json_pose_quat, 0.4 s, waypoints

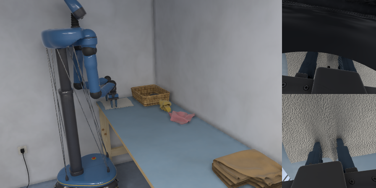R 319 40 16, 1 0 -100, 99 -10 1, 32. L 341 281 16, 0 4 -100, 100 -10 0, 42. Base. Camera -343 -2194 788, 38 88 -28, 91 -41 -5
{"right": {"position": [0.319, 0.040, 0.016], "rotation": [0.001, 0.743, 0.669, 0.004], "gripper": 0.032}, "left": {"position": [0.341, 0.281, 0.016], "rotation": [0.014, -0.741, -0.671, -0.015], "gripper": 0.042}, "base": [0.000, 0.000, 0.000]}

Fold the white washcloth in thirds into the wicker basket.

{"right": {"position": [0.319, 0.040, 0.014], "gripper": 0.024}, "left": {"position": [0.341, 0.281, 0.015], "rotation": [0.016, -0.741, -0.671, -0.012], "gripper": 0.028}}
